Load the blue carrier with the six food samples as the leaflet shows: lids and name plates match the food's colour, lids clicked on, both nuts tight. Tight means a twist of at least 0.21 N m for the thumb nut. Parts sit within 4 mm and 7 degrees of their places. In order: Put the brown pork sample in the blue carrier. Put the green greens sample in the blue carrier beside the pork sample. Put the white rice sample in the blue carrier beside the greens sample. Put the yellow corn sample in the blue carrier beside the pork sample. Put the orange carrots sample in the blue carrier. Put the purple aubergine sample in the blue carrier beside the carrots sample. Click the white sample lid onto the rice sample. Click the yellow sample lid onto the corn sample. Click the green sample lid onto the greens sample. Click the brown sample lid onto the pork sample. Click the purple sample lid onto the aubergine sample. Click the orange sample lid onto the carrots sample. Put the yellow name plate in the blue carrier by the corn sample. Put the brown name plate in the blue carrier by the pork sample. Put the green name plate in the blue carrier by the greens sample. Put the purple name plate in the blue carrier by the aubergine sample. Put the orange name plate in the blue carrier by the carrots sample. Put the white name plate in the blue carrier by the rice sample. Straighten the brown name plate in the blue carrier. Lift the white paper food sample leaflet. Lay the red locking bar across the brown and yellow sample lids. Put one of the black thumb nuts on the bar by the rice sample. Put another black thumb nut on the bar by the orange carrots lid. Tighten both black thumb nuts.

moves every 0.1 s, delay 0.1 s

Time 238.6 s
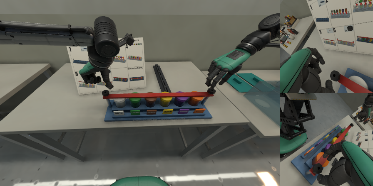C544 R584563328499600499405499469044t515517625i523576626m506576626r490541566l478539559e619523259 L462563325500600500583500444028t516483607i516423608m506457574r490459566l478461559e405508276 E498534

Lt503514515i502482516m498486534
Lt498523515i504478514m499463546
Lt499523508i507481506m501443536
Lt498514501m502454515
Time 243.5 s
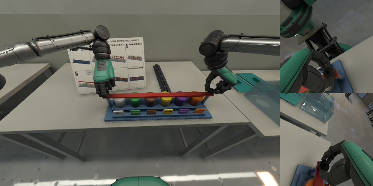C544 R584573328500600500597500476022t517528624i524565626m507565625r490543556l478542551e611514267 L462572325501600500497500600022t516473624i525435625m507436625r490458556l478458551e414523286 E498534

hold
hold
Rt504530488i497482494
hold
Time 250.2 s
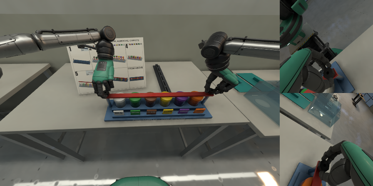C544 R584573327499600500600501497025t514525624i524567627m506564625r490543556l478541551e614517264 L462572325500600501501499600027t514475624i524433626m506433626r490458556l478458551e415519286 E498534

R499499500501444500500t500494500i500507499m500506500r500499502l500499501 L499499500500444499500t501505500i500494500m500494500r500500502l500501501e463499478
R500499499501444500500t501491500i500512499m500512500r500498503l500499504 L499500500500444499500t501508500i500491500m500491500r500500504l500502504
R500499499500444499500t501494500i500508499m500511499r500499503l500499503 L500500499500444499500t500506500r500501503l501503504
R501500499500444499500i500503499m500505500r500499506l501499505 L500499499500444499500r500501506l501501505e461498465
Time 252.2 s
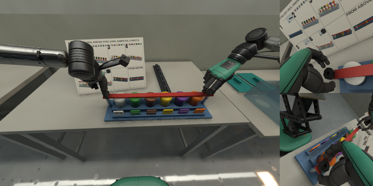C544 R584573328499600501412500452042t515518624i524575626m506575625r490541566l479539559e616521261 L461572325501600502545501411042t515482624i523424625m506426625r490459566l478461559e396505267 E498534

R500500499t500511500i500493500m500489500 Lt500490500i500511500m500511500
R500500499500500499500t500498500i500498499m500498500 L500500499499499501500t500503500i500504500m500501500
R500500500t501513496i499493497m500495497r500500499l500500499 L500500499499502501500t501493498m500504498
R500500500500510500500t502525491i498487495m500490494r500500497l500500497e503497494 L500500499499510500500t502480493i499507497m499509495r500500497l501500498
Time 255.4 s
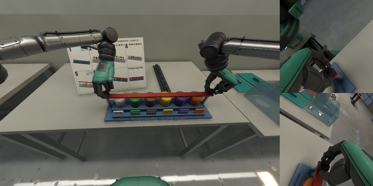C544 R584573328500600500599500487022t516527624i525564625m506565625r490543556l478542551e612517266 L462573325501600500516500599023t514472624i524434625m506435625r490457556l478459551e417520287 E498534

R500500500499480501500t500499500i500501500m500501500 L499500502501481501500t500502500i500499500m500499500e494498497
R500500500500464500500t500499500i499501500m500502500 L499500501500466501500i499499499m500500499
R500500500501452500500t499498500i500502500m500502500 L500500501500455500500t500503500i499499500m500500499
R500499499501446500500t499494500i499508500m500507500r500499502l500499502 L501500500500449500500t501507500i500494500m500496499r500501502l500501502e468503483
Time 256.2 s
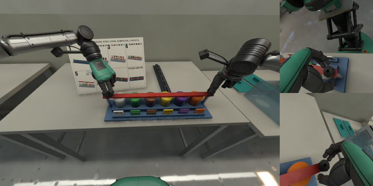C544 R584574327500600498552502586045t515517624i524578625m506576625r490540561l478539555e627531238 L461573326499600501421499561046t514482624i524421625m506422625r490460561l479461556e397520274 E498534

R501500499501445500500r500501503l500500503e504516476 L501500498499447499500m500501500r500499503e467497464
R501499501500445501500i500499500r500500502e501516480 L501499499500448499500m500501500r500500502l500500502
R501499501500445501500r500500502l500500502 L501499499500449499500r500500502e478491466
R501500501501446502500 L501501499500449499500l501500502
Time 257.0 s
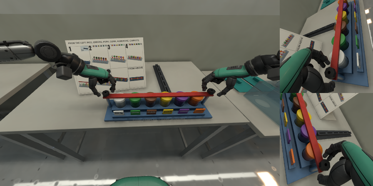C544 R584573328501600500423500564044t515517624i524577625m506576625r490541566l478539560e628534235 L461572326501600500422501437045t514483624i524424625m506424625r490459566l479461560e382513253 E498534

R499500501499455501500 L500501500500458500500e502504506
R500498501500451500500 L499500500500454500500e508502515
R499501500499448500500t500503500i500497500m500497500 L500500500500449501500
R499499501500456501500t500508500i500491500m500491500 L501499500501447501500
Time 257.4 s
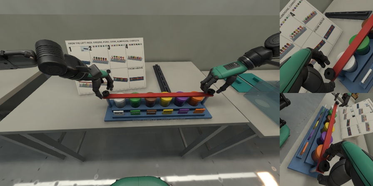C544 R584573328500600501400500494044t515517624i524576625m506576625r490541566l478540560e621524254 L461572326502600500482500402045t514483624i524424625m506424625r490459566l479461560e386511257 E498534

R500500501499468500500t500511500i500488500m500488500e484490527 L501500500501448501500t501498500i500503500m500502500e535478533
R501501500500484500500t500511500i500488500m500488500 L500500500500458501500t501492500i500509500m500508500
Ri500494500m500494500 L500500499500470501500t500489500i500512500m500512500
R500500499500501499500t500504499i499496499m500497498 L500500499499485501500t500490500i500513500m500512500
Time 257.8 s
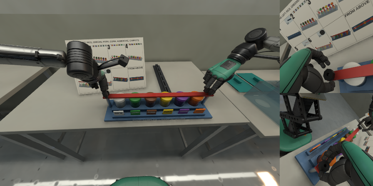C544 R584573328499600500410499457025t516526625i524566626m506566626r490541566l478540560e617522260 L462572326502600502541501409039t515480624i524427625m506427625r490459566l479461560e395505266 E498534

R500500499499504499500t501517494i498491496m500492495r500500497l501500498 Lt500499500i499501500m500500499
R500500500499514499500t503529489i497486495m499486493 L500500501499501501500t502490497i499502498m500501498r500500498l500500498
R501500500500527500500t503531488i497485495m499485494r500500497l501500497 L500500500499504501500t503477493i498507497m500507496r500500497l500500497
R501499500501541500500t504531488i497484495m499484494r500500497 L500500500500514500500t504470489i498512495m499511495r500500497l501500497e490502491
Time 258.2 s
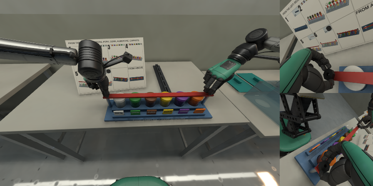C544 R584573328500600500405500469022t515527624i524565625m506565625r490541564l479540558e620523256 L462572325501600501552500414026t514476624i523436625m506435624r490459565l479461559e398504268 E498534

R501499500501550500500i498483494r500500497l500500498 L499499501500527500500t503472490r500500497l501499497
R501499500500555499500r500500497l500500498 L499499501500542500500t503470490i499514496m500512496r500500497
R501500500500556499500m501484493r500500497l500500498 L499499501500551500500t501471490r500500497l500500498e465522468
R500500500501553500500 L499499501500553499500r500500497l500500498
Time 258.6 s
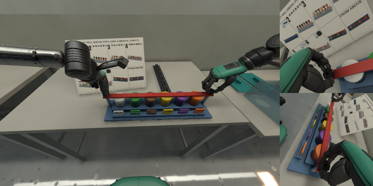C544 R584573328500600499408501539021t515528624i525565625m505565625r490540560l479540555e627531239 L462572325501600500510500400022t517474624i524438624m506436623r490459561l479460555e387510259 E498534

R501499500502549500500r500501497l500501498 L499500501500551499500t500470489l500500498
R501500499501546500500 L499500501500548499500i497513495r500499497l500499498e486517485
R501500499501545499500 L499500502500547499500
R501500500500545499500i496483494r499501499l500501498 L498499502501546499500e497520504
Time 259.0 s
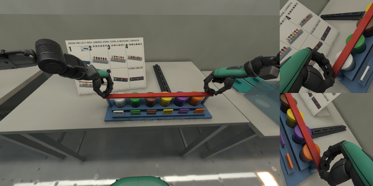C544 R584573328500600500447500585021t515528624i525565625m506565625r490541557l479540553e628536231 L462572325501600499450500414022t517474624i524438625m507436624r490459558l479460553e382516253 E498534

R500500500500547500500e500499500 L498499502501548499500t499470489r500499499l500499499e500528512
R500500499500548500500 L498500502500549499500
R500500499500551499500r500501499 L498500503500552499500
R500500500500553499500e493476536 L498499503500555499500t497472490m499512495r499499499
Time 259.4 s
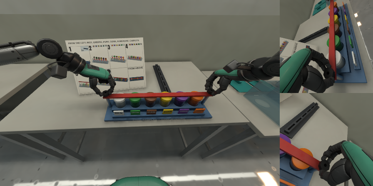C544 R584574328499600500518501598021t515529624i525565625m506565625r490542556l478541551e628534234 L462572325500600499404500472022t518473624i524436625m507436624r490458557l478459551e384525261 E498534

R500500500500555500500e488468544 L498499503500557499500e516502521
R500500500499556500500 L499500503500558499500e534507539
R500500500499556499500 L500500504499558500500
R499500500498555499500 L500500504499558500500t496474490i498517494m499515494e544499537
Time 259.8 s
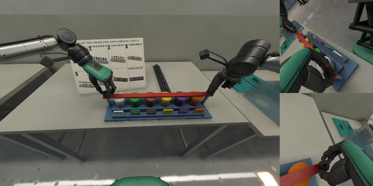C544 R584574328499600500583501556021t516528624i525565625m506565625r490543556l478541551e621521253 L461573325500600500413500550022t517472624i524435625m506434624r490457556l478459551e397528276 E498534

R499500500499555500500 L500500503500558500500e543493530
R500500500499554500500 L500500502500558500500
R500500500499537500500 L501500502500557500500e539485519
R500500500500516500500 L501500502500556500500e536470512
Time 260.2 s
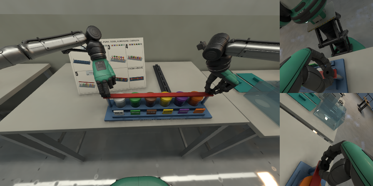C544 R584574328499600500600501490021t516528624i525565625m506564625r490543556l478541551e613517266 L461573325500600500468500595022t515471623i525436625m506433625r490457556l478459551e409526284 E498534

L501499501500539501500t499476491i497516495m500517493e524474505
R500500500 L501499501500518501500
hold
hold
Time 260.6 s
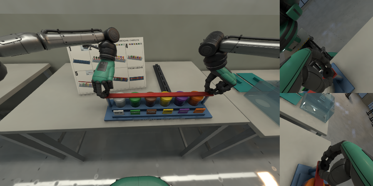C544 R584573327499600500597501476021t516528624i525565625m506564625r490543556l478541551e611517268 L461572325499600500522500598021t513471623i525437625m506433625r490457556l478459551e418518287 E498534

R500500500500500500500t502525491i496484495m500487495 L501500501500501499500t501479493i497512496m499515494
R500500500500498500500t501511497i498493498m500494498 L501500502501499498500t500491498i499505499m500507498
R500500500500486500500t500499500i500501500m500501500 L501500502501485498500t501500500i500499500m501500500
R500500500500471500500 L501500502501469499500t500501500m500499500e487500494
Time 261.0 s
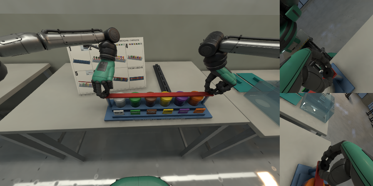C544 R584573327500600500598500479023t517527624i525566625m506565625r490543556l478541551e612517267 L461572325500600501520499598023t513472624i525436625m506432625r490457556l478459551e417518287 E498534

R500500500500457500500t499499500i500501500m500502500 L501500502501456499500t500502500i500499500m500499500
R500500500500450500500t499498500i500502500m500502500 L501500501501448499500t500503500i500499500m499500500e469500484
R500500500501447500500t499496500i500504500m500504500r500500501 L501501500500444499500t500505500i499497499m500498499r500500501
R501499500501446500500t499490500i499509500m500510500r500497503l500499501 L501500501500444499500t501509500i499490499m500492499r500502503l500501504e462499475
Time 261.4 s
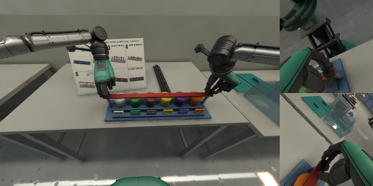C544 R584574328500600499591501540028t516525624i525569626m506568625r490543556l478541551e621522253 L461573326500600502457498590029t513474624i526432626m506429626r490457556l478459551e406519281 E498534

R501499500500446500500t499492500i499507500r500498506l501498505 L501499501500444499500i499490499m500491499r500502506l500501503
R501500499500446500500t499496500i499504500m501505500r500499504l500499504 L501499500500443499500t502505501i498493500m500496500r500500504l501502505e460496464
R501500499500446500500r500500503l501499506 L500499499501443499500i499499501m500502501r500500503l501501504
R501499499501446500500i499500500r500500502e505525467 L499499499501444499500r500500502l501501504e468493461
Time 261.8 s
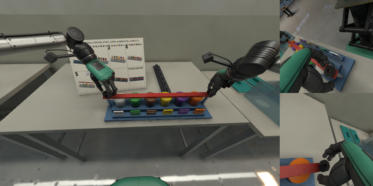C544 R584574328500600498545502589044t515517624i524576626m506577626r490540561l478540555e627531239 L461573326499600501409499541046t514482624i524422625m506421625r490459561l478460555e394518271 E498534

R501500500500448501500r500500502l501499504 L500500499501446499500i500502500m500502500r500500502l500500502
R501500501500450501500r500500502l500500502 L501500500501448499500r500500502l500500502e483488468
R501499501500454501500r500500502 L501498500501453499500r500500502
R501499500500459501500r500500502 L501499499501457499500e498479482
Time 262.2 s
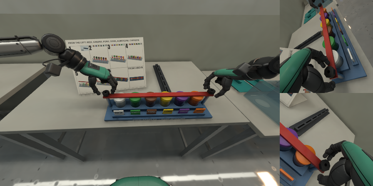C544 R584574327501600500464501593044t515517624i524576626m507577626r490540564l479539559e628537229 L461572326499600501410500457044t515483625i524424625m506424625r490459564l478461559e384512255 E498534

R500499500500461501500r500500502 L500500499501459500500r500501501e502481489
R500499501500461501500 L500500499500460500500r500501501e502490496
R500500501499461501500 L500500500500460500500e501502504
R500500501499459501500 L500499500501458500500e504507512
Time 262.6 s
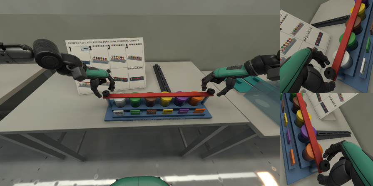C544 R584573328500600500420500560044t515517624i524576626m507577626r490540566l479539560e627532237 L461572326500600500448500415044t515483625i524424625m506424625r490460566l478461560e384508253 E498534

R500500500500454500500e489479536 L500500500501452501500
R500500500500449500500 L500500500500447501500
R500499501500446500500 L501499501500444501500
R499501500499449501500t500504501i500495500m500495500e477484545 L500500501500447501500t500496500i500504500m500504500
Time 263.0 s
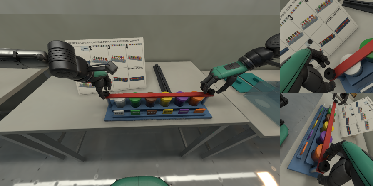C544 R584573328500600501400500506044t515517624i524576626m507577626r490540566l479539560e624526248 L461572326501600500505500400044t515483625i524424625m506424625r490460566l478461560e390506259 E498534

R499500500499459500500t500509501i500490500m500490500 L500500500500459501500t500490500i500509500m500509500
R499499500500473500500t500512500i500487500m500487500 L500500499500472501500t500488500i500512500m500512500
R499500499500487499500t500513500i500488500m500488500 Lt500498500i500512500m500512500
R500500499500497499500t500505498i500499499m499499499 Lt502495498i500500499m500500499
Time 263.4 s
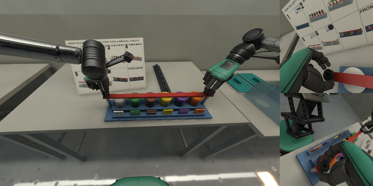C544 R584573328499600501415499448026t515524625i524565626m507565626r490540566l479539560e616521263 L462573326501600501563500422028t513477625i524434625m506434625r490460566l478461560e403500270 E498534

R500500500499501499500t501517494i499495497m499497496r500500498l500500498 Lt503483495i499502498m500502497r500499498l501500498
R500500500499506500500t503529489i498490495m499491494r500500497l501500497 L500500500499505501500t503471491i498507497m499507496r500500497
R500499500500517500500t504532488i498487495m500488494r500500497 L500499501499517500500t504468489i498511497m499510496r500500497l501500497
R499499499501531500500t504531488i498485495m500487495r500500497l501501497 L499499501500531500500t504468488i499512496m499512495r500500497
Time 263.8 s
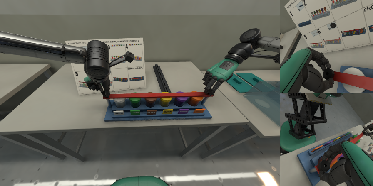C544 R584574328499600500414499450023t514527624i524565625m506565624r490540564l479539558e616522263 L462573326500600500561500421024t514475624i523436624m506435624r490460564l479461558e403501270 E498534

R499499499501545499500i498484495m500486495r500500497 L498499501500545499500i499513496m500513495r500500497l501500497e464516472
R500498499500553499500r500500497l500500498 L498499501500553500500t504468488r500500497
R500498499500555500500t506531488r500500497l500500498 L499499501500555500500m500511496r500500497l500500498e465523468
R501499499501553500500 L499499502500553499500t502468488r500499497l500500498
